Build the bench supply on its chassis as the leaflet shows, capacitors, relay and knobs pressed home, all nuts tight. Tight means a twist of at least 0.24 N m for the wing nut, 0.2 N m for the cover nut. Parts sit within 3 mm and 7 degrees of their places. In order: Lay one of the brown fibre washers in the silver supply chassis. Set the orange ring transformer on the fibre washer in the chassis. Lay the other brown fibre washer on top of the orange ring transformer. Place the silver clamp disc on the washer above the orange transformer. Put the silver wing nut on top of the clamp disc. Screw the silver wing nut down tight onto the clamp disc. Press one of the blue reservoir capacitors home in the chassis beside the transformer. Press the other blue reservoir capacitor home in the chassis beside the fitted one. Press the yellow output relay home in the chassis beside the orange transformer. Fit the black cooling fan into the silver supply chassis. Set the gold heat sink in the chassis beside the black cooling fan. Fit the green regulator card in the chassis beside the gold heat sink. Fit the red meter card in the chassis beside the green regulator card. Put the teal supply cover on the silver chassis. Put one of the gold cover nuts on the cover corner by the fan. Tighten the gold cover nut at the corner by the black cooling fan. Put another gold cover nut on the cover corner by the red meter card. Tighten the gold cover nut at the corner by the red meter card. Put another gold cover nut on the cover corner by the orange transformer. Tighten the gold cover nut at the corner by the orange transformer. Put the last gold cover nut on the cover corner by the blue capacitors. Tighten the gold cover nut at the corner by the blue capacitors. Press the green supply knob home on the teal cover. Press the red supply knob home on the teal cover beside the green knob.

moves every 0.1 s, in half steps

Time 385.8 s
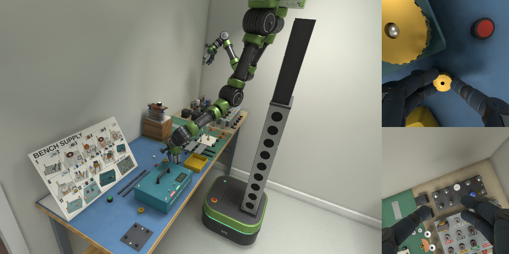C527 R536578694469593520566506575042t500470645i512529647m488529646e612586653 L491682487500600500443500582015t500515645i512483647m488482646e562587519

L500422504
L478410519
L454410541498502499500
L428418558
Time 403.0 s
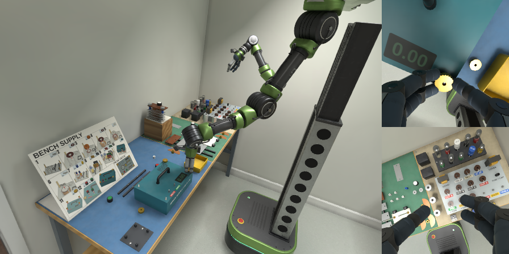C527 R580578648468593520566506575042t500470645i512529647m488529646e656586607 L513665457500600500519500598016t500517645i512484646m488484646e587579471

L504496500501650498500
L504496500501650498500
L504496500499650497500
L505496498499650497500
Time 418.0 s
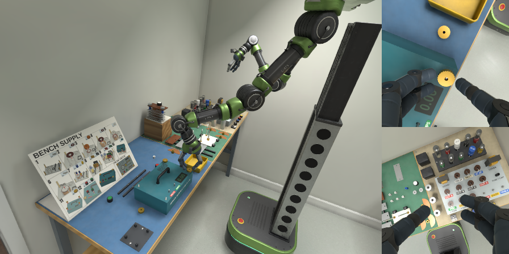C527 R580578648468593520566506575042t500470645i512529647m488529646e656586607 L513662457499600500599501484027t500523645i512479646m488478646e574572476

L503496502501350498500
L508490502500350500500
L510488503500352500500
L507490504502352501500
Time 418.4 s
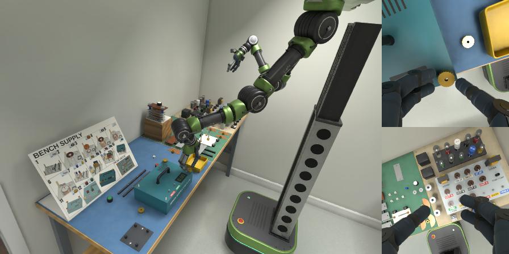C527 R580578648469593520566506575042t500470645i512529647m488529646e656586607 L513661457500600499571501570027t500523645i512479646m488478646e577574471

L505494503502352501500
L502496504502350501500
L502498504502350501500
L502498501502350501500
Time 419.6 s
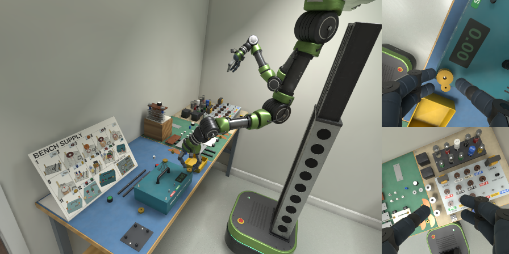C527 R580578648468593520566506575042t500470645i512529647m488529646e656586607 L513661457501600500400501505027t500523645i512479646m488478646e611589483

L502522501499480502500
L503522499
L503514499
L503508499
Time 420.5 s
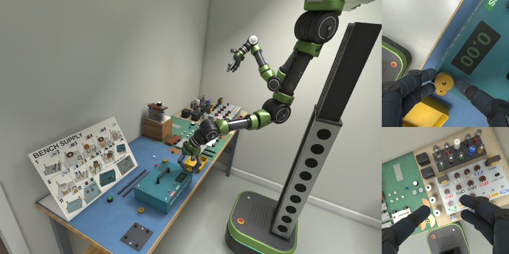C527 R580578648468593520566506575042t500470645i512529647m488529646e656586607 L513665457500600500400500497026t500522645i512479646m488478646e611589483

Lt500496500i500504500m500504500
Lt500496500i500504500m500504500
Lt500496500i500504500m500504500
Lt500501500i500499500m500504500
Lt500497499i500502499m500502499
Lt500493497i500505498m500504498
Lt500491497i500507498m500505498
Lt500493498i500505499m500504499
hold
Li500506498m500505498
hold
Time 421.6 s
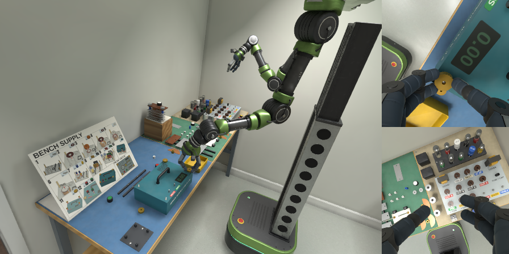C527 R580578648468593520566506575042t500470645i512529647m488529646e656586607 L513665457500600500400500497017t500517645i512484646m488483646e611589483

Lt500492497m500506498
L503498499500512500500
L502498501500534500500i500506498
L502498501500564500500i500507498
L501498503500596500500
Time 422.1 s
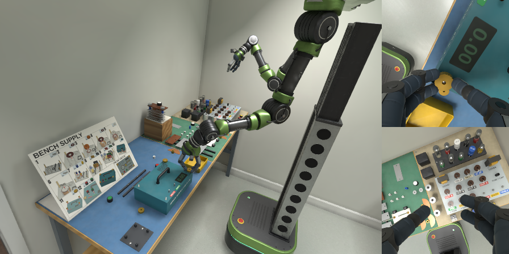C527 R580578648468593520566506575042t500470645i512529647m488529646e656586607 L513665457500600499401500511016t500517645i512484646m488484646e610589483

L501498503500620500500t500491497m500506498
L501498503502636501500t500490496m500507498
L501498503502644501500i500508497
L501498503502648501500
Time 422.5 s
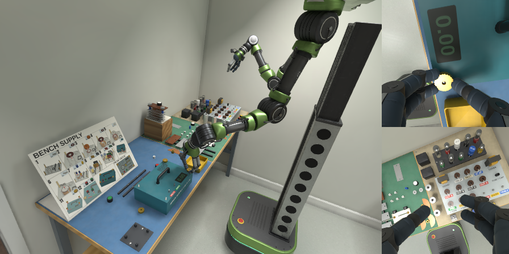C527 R580578648468593520566506575042t500470645i512529647m488529646e656586607 L513665457501600499431501572016t500517644i512484646m488484646e602586478

L503496502502650501500t500491497
L503496502503650499500
L503496502503650499500
L503496502503650499500
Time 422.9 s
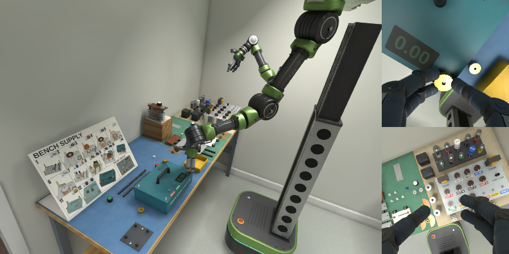C527 R580578648468593520566506575042t500470645i512529647m488529646e656586607 L513665458499600499496501600016t500516644i512484646m488484646e588580472

L504496500501650498500
L504496500501650498500
L504496500499650497500
L503496499499650497500
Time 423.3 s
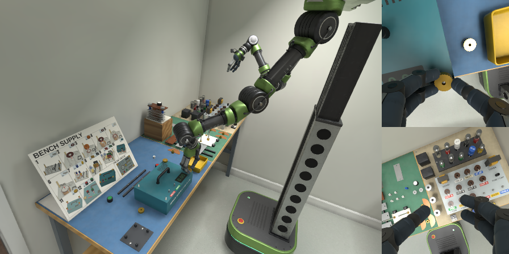C527 R580578648468593520566506575042t500470645i512529647m488529646e656586607 L514665457499600501578500563016t500516645i512484646m488484646e575572471

L503496499498650499500
L503496499498650499500
L503496499498650499500
L503496499497650501500
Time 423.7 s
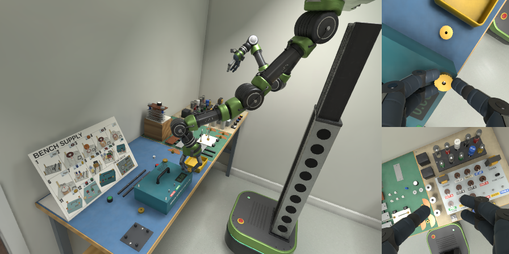C527 R580578648469593520566506575042t500470645i512529647m488529646e656586607 L514665457499600501600501496016t500517645i512484646m488484646e573572476

L501496498497652501500
L501496498497652501500
L501496498497652501500
L500496500496652502500
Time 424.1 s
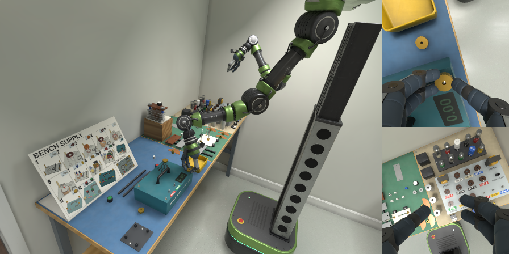C527 R580578648469593520566506575042t500470645i512529647m488529646e656586607 L514665457501600502557502418016t500517645i512484646m488484646e584580482

L500496500496652502500
L500496500496652502500
L500496500496652502500
L499498502498652503500
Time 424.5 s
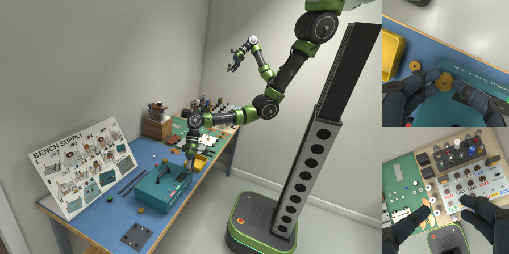C527 R580578648469593520566506575042t500470645i512529647m488529646e656586607 L513665457502600502488502401016t500517645i512485646m488484646e599586485

L501498503497642505500
L501498503499620506500
L502498501499590506500
L502498501499554506500
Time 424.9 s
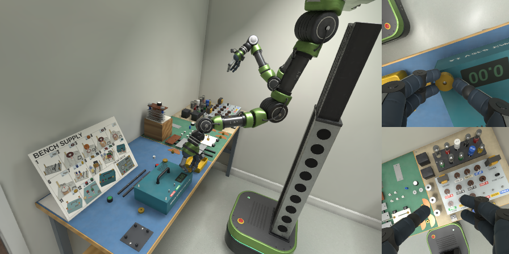C527 R580578648468593520566506575042t500470645i512529647m488529646e656586607 L513665457502600501420502440016t500518645i512485646m488485646e608589485

L502498501498528503500
hold
hold
hold
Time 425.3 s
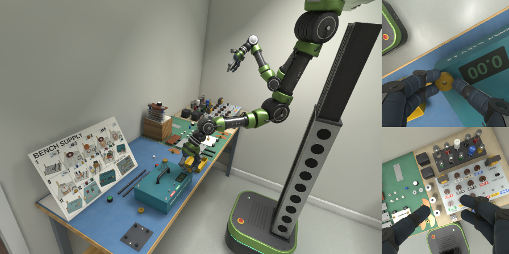C527 R580578648468593520566506575042t500470645i512529647m488529646e656586607 L513665457501600500413501450015t500517645i512485646m488485646e610589485

Lt500491497i500505498m500505498
Lt500496499i500502499m500502499
Lt500501500i500499500m500499500
Lt500502500i500498500m500498500
Lt500503500i500497500m500497500
Lt500503500i500497500m500497500
hold
Li500498500m500497500
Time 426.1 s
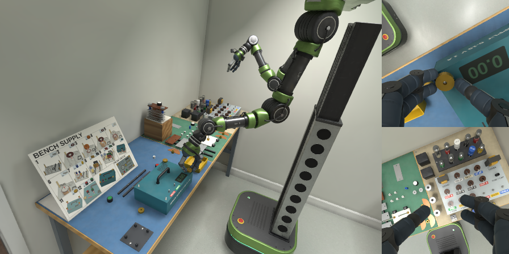C527 R580578648468593520566506575042t500470645i512529647m488529646e656586607 L513665457501600500413500450024t500522645i512481646m488480646e610589485

Li500498500
L501490498t500501500i500498500
L501482498502498501500
L501474498502480501500
L503472499500456500500
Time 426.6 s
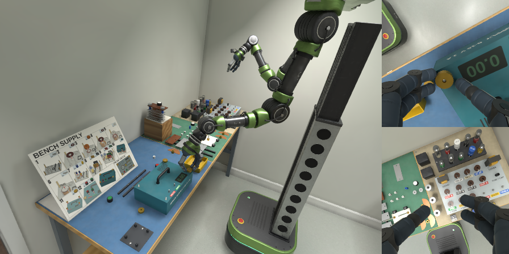C527 R580578648468593520566506575042t500470645i512529647m488529646e656586607 L513663457500600500414500448027t500523645i512479646m488479646e610589485

L502478501500422500500m500499500
L502486501500390500500
L501494498499366502500
L501496498497354501500
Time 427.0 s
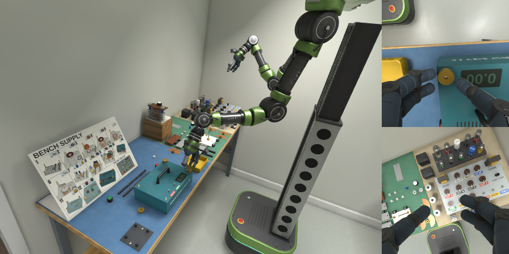C527 R580578648468593520566506575042t500470645i512529647m488529646e656586607 L513661457501600501443502418027t500523645i512479646m488478646e605588485

L502496497497352501500
L501496498498350499500
L503496499498350499500
L503496499498350499500
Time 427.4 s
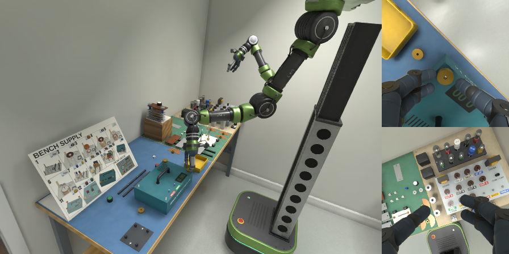C527 R580578648468593520566506575042t500470645i512529647m488529646e656586607 L513661457499600501531501405028t500523645i512479646m488478646e591583484

L504496500499352497500
L504496500499352497500
L502500501501352498500
L498504499501352498500
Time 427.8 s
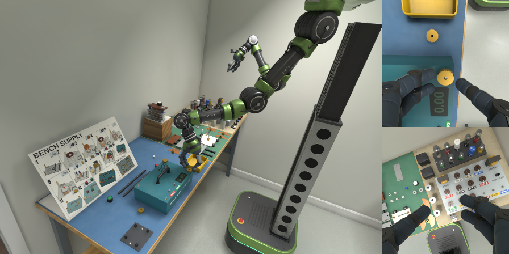C527 R580578648468593520566506575042t500470645i512529647m488529646e656586607 L513661457499600500591501458028t500523645i512479646m488478646e578576479

L498506499501350498500
L498502499501350498500
L504494500501350498500
L508488502501350498500
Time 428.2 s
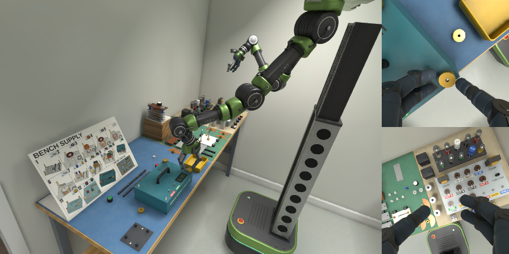C527 R580578648468593520566506575042t500470645i512529647m488529646e656586607 L512662457499600499592501539028t500523645i512479646m488478646e573571473

L510488503503352499500
L507492504502352501500
L505494503502352501500
L503496502502350501500
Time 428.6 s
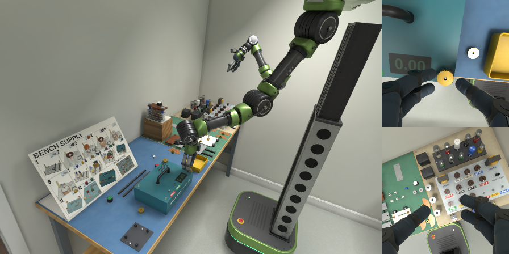C527 R580578648468593520566506575042t500470645i512529647m488529646e656586607 L513661457500600499534501594028t500523645i512479646m488478646e584578471

L503496502502350501500
L502498501502350501500
L501498503502350501500
L502498501502350501500
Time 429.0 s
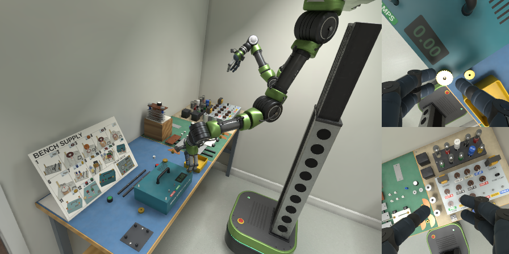C527 R580578648468593520566506575042t500470645i512529647m488529646e656586607 L513661457501600499453501588028t500523645i512479646m488478646e598585476

L502496501501352503500
L503496499499354502500
L502496501500370504500
L500498500500394504500
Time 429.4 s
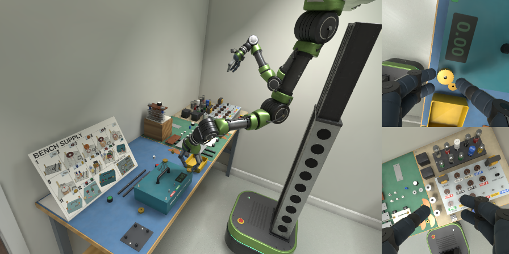C527 R580578648468593520566506575042t500470645i512529647m488529646e656586607 L513660457502600500404502527028t500523645i512479646m488478646e609588482

L499506502500430504500
L500516500
L502524501
L503522499
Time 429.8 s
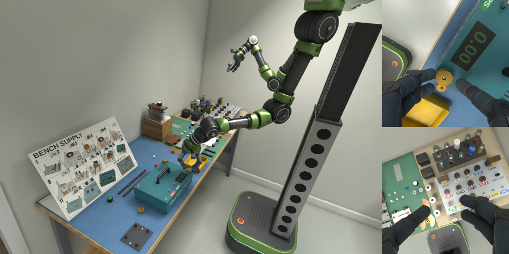C527 R580578648468593520566506575042t500470645i512529647m488529646e656586607 L513663457500600500400500497028t500523645i512479646m488478646e611589483

hold
L502506501
hold
hold
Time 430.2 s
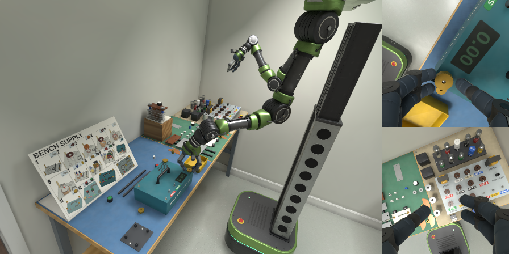C527 R580578648468593520566506575042t500470645i512529647m488529646e656586607 L513664457500600500400500497028t500523645i512479646m488478646e611589483

hold
Lt500496500i500504500m500504500
hold
Lt500496500
Lt500496500i500499500m500504500
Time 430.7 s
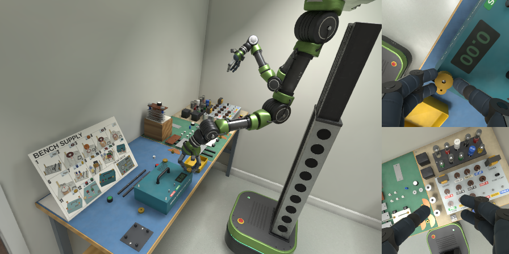C527 R580578648468593520566506575042t500470645i512529647m488529646e656586607 L513664457500600500400500497021t500519645i512481646m488481646e611589483

Lt500496500m500504500
Lt500498500m500504500
Lm500499500
Lt500496498i500503499m500502499
Lt500493497i500506498m500505498
Lt500491496i500508498m500508497
Lt500493498i500506499m500506498
L503498499t500494498i500505499
Lm500505499
hold
L503498499500508500500
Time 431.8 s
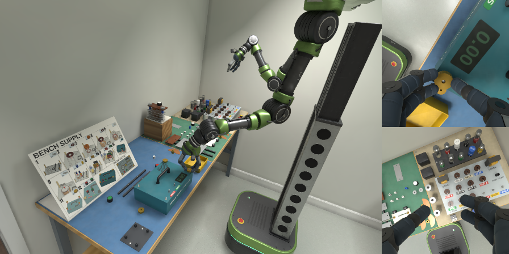C527 R580578648468593520566506575042t500470645i512529647m488529646e656586607 L513664457500600500400500497017t500516645i512481646m488484646e611589483

L503498499500528500500
L502498501500558500500
L502498501500592500500
L501498503500618500500t500493497i500505498m500505498
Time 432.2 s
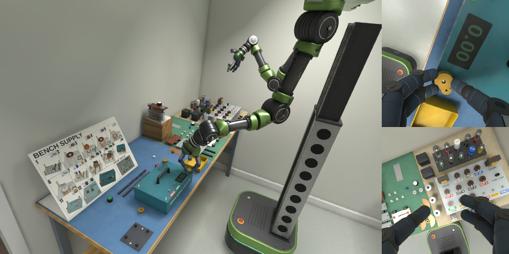C527 R580578648468593520566506575042t500470645i512529647m488529646e656586607 L513664457500600500401500515016t500516645i512481646m488484646e609589482

L502498504500636500500t500491497i500506498m500506498
L503498502502644501500
L503498502503648499500
L503498502503648499500t500492498
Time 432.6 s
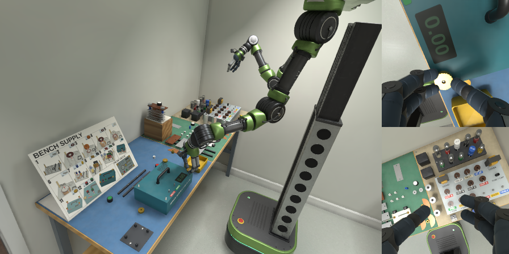C527 R580578648468593520566506575042t500470645i512529647m488529646e656586607 L513665458501600499445501583016t500516645i512482646m488485646e599585476

L504498500503648499500t500491497i500506498
L504498500503648499500
L505498498503648499500m500507497
L505498498502648497500
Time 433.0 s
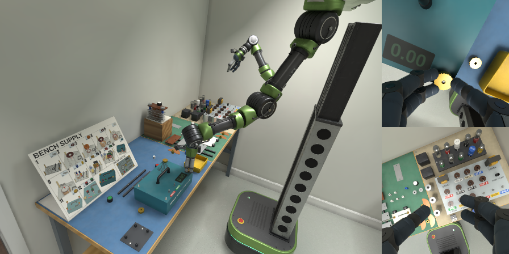C527 R580578648468593520566506575042t500470645i512529647m488529646e656586607 L514665458499600499523501597015t500516645i512482646m488485646e585578471

L505498498502648497500
L505496498499648497500
L504496498499650497500
L504496498499650497500
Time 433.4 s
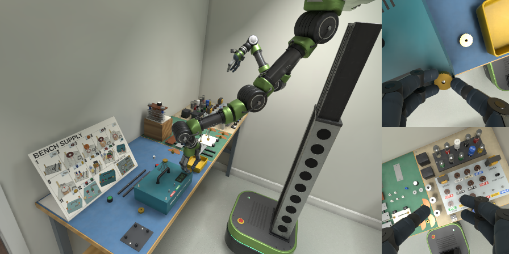C527 R580578648468593520566506575042t500470645i512529647m488529646e656586607 L514665457499600500587501550015t500516645i512482646m488485646e574572472

L502498497499650497500
L502498497498648499500
L502498497498648499500
L502498497497650501500
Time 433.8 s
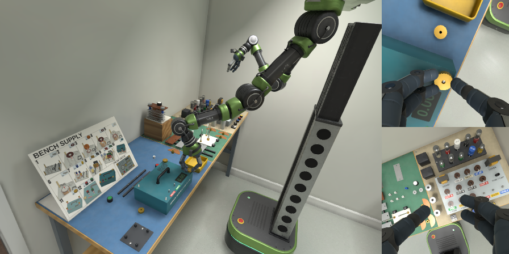C527 R580578648469593520566506575042t500470645i512529647m488529646e656586607 L514665457500600501596501471015t500516645i512482646m488485646e575573477

L499498497497650501500
L499498497497644501500
L500498500496622500500
L500498500496594500500
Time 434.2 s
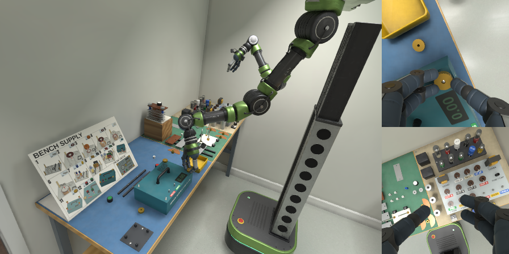C527 R580578648468593520566506575042t500470645i512529647m488529646e656586607 L513665456500600501547501412015t500516645i512482646m488485646e586581483

L502500501497558501500
L502500501
hold
hold
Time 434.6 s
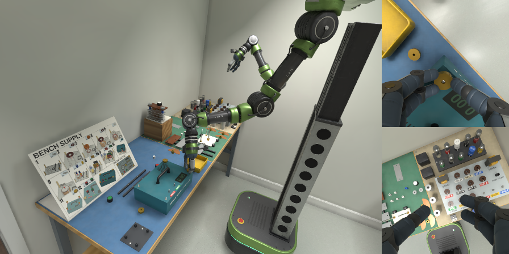C527 R580578648468593520566506575042t500470645i512529647m488529646e656586607 L513665456501600500524500403015t500516645i512482646m488485646e590583484

hold
Lt500493497m500506498
Lt500497499i500502499m500503499
Lt500501500i500499500m500499500
Lt500502500i500498500m500498500
Lt500503500i500497500m500497500
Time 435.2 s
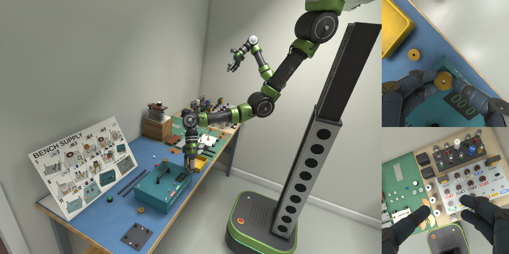C527 R580578648468593520566506575042t500470645i512529647m488529646e656586607 L513665456500600500524500403019t500518645i512481646m488483646e591583484

Li500497500m500497500
Li500498500
Lt500501500i500501500
Lt500502500i500501500m500499500
L501492498502500501500t500503500i500500501m500498500
L503486499505500503500m500498501
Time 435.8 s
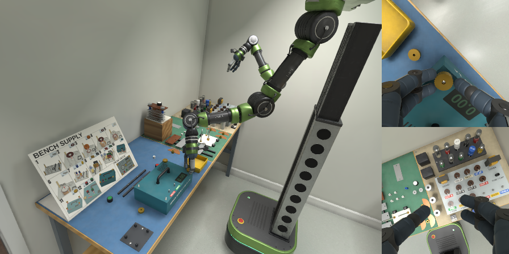C527 R580578648468593520566506575042t500470645i512529647m488529646e656586607 L513665456500600500524500403025t500522645i512479646m488480646e591583484

L503480499508484502500t500502501
L504478500505462503500
L503482502502426501500
L502490504500394500500i500499500
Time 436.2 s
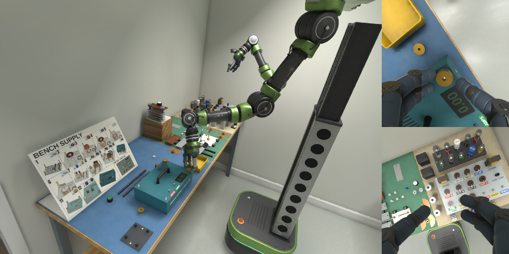C527 R580578648468593520566506575042t500470645i512529647m488529646e656586607 L514662457498600503546504412028t500523646i512479647m488478647e590582483

L503494502500370500500
L502496501500358500500
L503500499500354500500
L500502500501354498500
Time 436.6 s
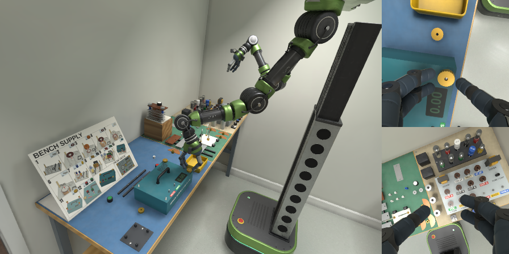C527 R580578648468593520566506575042t500470645i512529647m488529646e656586607 L513662457496600501595505469028t500523646i512478647m488478647e580577479

L500502500501354498500
L500500500501354498500
L503496502501352498500
L505492503501352498500
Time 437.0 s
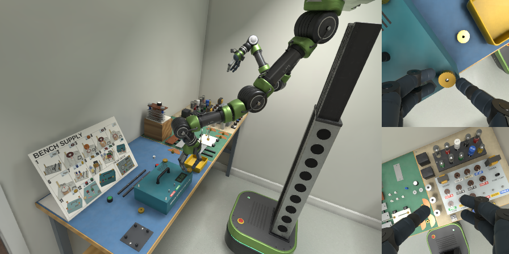C527 R580578648468593520566506575042t500470645i512529647m488529646e656586607 L513662457497600498588504548028t500523646i512478647m488478647e576573474

L505490503501352498500
L505492503502354501500
L503494502502354501500
L502498504502354501500
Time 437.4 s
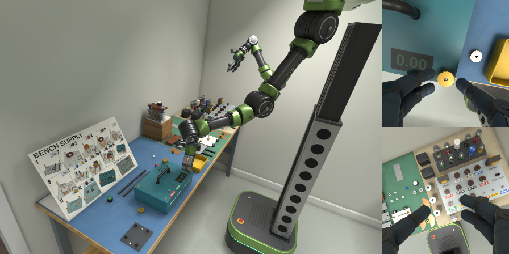C527 R580578648468593520566506575042t500470645i512529647m488529646e656586607 L513662457499600496525505597028t500523646i512478647m488478647e585578472

L502498501502352501500
L502498501502352501500
L502496501502352501500
L502496501501354503500
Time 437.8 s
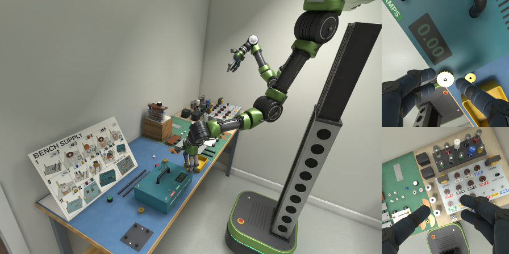C527 R580578648468593520566506575042t500470645i512529647m488529646e656586607 L513662457503600497446505584028t500523646i512478647m488478647e597584476

L502498501499354502500
L503498499499354502500
L501498498501370503500
L498496499500392504500
